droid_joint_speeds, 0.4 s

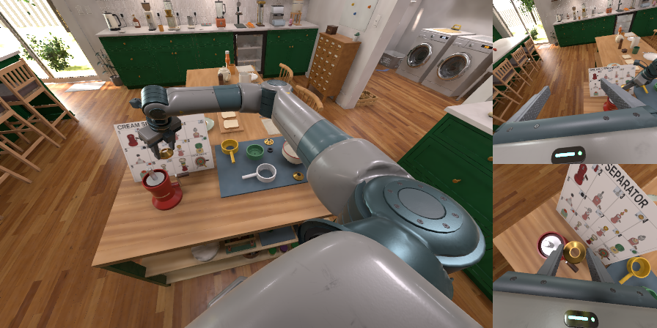R joints 84 27 -83 101 -114 81 54, 698 -61 262, 38 13 -91, 33 -94 0, 57. L joints 87 69 -38 132 77 -85 -136, 563 324 616, 85 -23 -47, -28 -96 -3, 128. Torso joints 777. Base. Head -36 48. Camera 120 -45 720, 54 -39 -75, -59 -81 0

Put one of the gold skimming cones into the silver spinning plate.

[0.01, -0.27, -0.04, -0.11, -0.04, 0.02, 0.10, 0.64, 0.00, 0.00, 0.00, 0.01, -0.01, 0.00, 0.01, 0.00, 0.003, 0.000, 0.000, 0.000, 0.00, 0.00]
